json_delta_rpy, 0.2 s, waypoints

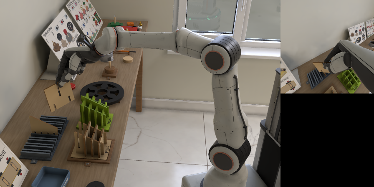R 587 -444 289, 57 17 -80, 30 -95 1, 0, tips 21 56 176, 23 76 178, 9 64 89, -14 61 80, -31 59 72. Base. Camera 635 891 1023, -23 -82 -52, -96 26 1

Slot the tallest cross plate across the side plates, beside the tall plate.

{"arm": {"position": {"x": -13.7, "y": 15.9, "z": -1.4}, "rotation": {"roll": 0.4, "pitch": -0.7, "yaw": 9.5}, "thumb": {"thumb_x": 4.2, "thumb_y": 30.6, "thumb_z": -12.9}, "index": {"index_x": 5.9, "index_y": -30.1, "index_z": -14.8}, "middle": {"middle_x": 0.0, "middle_y": -0.1, "middle_z": -0.3}, "ring": {"ring_x": -0.2, "ring_y": 0.4, "ring_z": -0.4}, "little": {"little_x": 0.8, "little_y": -0.5, "little_z": 0.5}}, "base": {"forward": 0.2, "left": -0.1, "turn_left": 0.0}}
